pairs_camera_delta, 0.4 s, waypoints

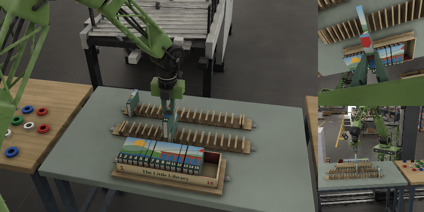R 36 29 1188, 5 81 59, 96 12 -24, 18. Base. Camera 933, -6 -79 -61

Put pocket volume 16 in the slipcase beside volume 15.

position x=+112 y=+72 z=-95 rotation rx=-2.1 ry=-0.1 rz=+0.2 grip=-9 | base forward=+0 left=+0 turn_left=+0.0
